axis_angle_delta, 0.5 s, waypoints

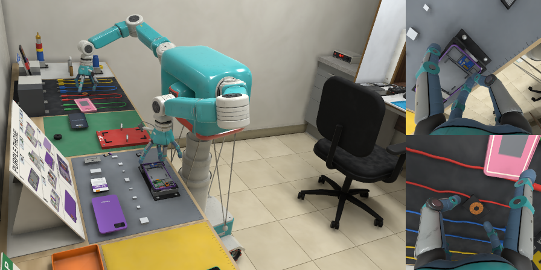R 382 -560 36, 5 7 -100, 80 -60 0, 62, tips 0 -38 123, 92 0 112, 0 38 123, -92 0 112. L 330 254 56, 0 0 -100, -12 -99 0, 0, tips 0 5 123, 76 0 122, 0 -5 124, -75 0 122. Base. Camera 833 1233 740, -50 -73 -46, -85 52 11

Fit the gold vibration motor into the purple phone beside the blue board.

right position: 0.0 0.0 0.0; thumb: 0.0 0.0 0.0; index: 0.4 0.0 -0.4; middle: 0.0 0.0 0.0; ring: -0.4 0.0 -0.4
left position: 0.0 0.0 -0.6; rotation: 0.99 0.17 0.02 0.5; thumb: 0.0 -0.9 -0.5; index: 0.0 0.0 0.0; middle: 0.0 1.3 -0.8; ring: 0.0 0.0 0.0
